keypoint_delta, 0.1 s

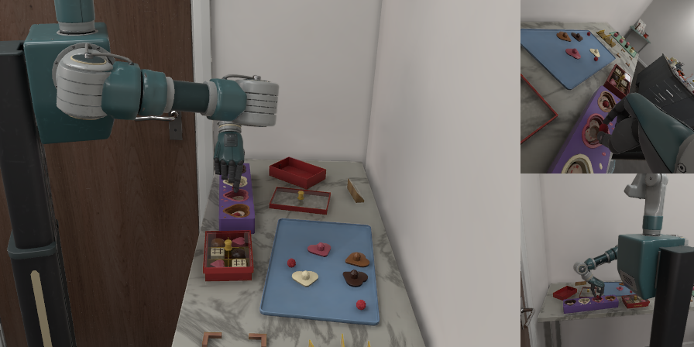R -55 642 1319, -1 100 -1, 5 -1 -100, 6, tips 16 31 124, 15 60 126, 6 44 67, -10 42 59, -22 41 53. Base. Camera 716, 1 42 91, 100 -1 0

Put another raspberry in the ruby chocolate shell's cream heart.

R501505500499500494499500507t501507498i501494498m500500500r500500500l501500501 B500500500
